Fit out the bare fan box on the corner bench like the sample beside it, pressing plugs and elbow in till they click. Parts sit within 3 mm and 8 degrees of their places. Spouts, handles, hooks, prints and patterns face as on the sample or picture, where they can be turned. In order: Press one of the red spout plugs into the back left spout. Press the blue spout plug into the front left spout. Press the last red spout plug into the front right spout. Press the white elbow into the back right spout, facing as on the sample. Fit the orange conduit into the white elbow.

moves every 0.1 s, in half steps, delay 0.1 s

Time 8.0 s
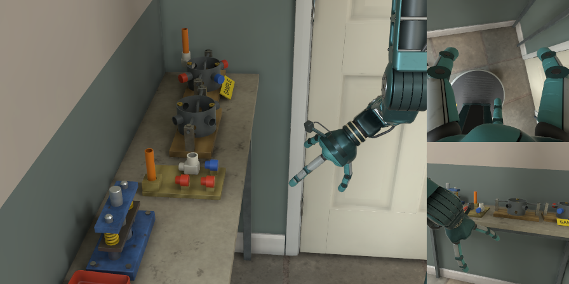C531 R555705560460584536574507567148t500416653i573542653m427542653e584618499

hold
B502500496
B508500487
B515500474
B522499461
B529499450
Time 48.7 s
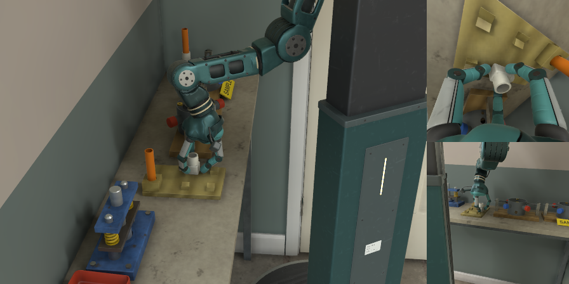C531 R477692550477597505405476520031t500477652i521512653m479512653e535619571

R500500500t500504500
Rt500504500
Rt500504500
Rt500504500
Rt500504500
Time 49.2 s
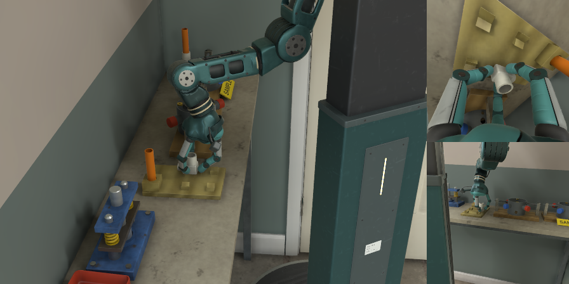C531 R477692550477597505405476520029t500483652i522513652m478513652e535619571

Rt500504500
Rt500504500
Rt500504500
Rt500504500
Rt500505500
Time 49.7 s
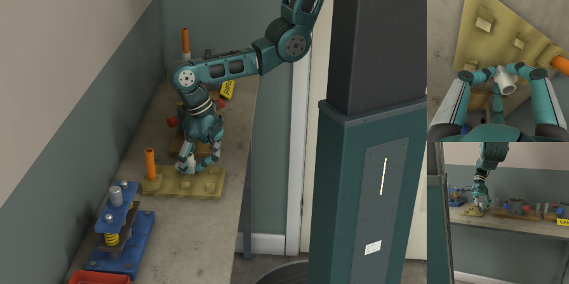C531 R477692550477597505405476520025t500489652i522513652m478513652e535619571

Rt500505500
Rt500505500
Rt500505497i493496497m507496497
Rt500514491i479488490m521488490
Rt500499501i500500501m500500501
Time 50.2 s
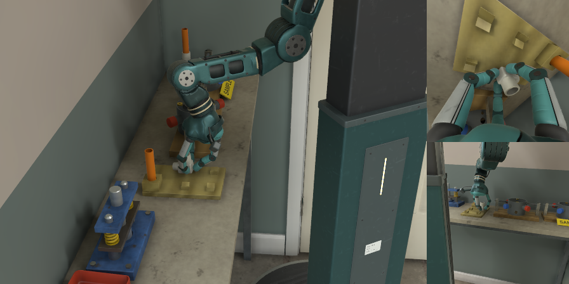C531 R477692550477597505405476520018t500495651i521512651m480512651e535619571

Rt500508497i490494496m510494496
Rt500517490i478487487m522487487
R500498500502500501500t500524482i468482477m532482477
R500488500t500522484i469482478
R500476500499500504500t500520485
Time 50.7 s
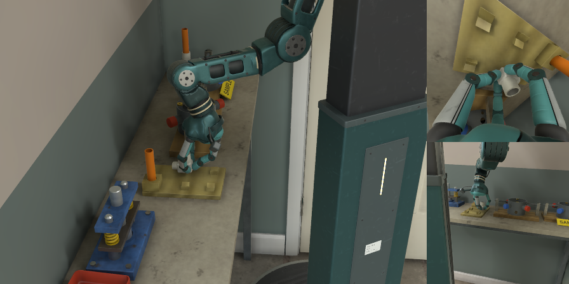C531 R477691550476597505405476520013t500500650i519511651m481511651e536619571

R502468501499502508500t500519486i470483479m530483479
R502464501497504512500
R500476500
R502492501
R500500500502500501500
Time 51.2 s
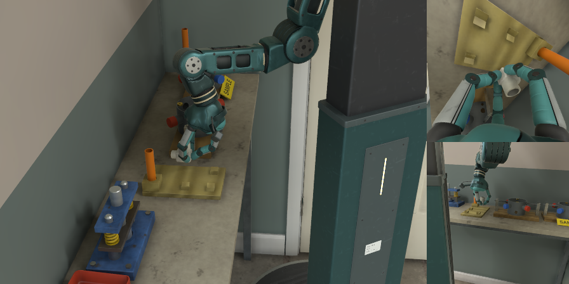C531 R477684550470595504407470522013t500500650i519511651m481511651e540621572

hold
hold
R502464501497498518500
R504428501494496536500
R504416510498486542500
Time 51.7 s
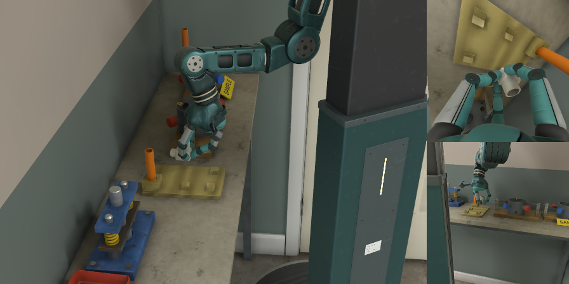C531 R477679550462592503410462521013t500500650i519511651m481511651e548622574

R500422522503474540500
R494446536513466537500t500518487i469483479m531483478
R488472551520462536500
R486490557526460538500i469484479m531484478
R486498561528462537500i469484479m531484478
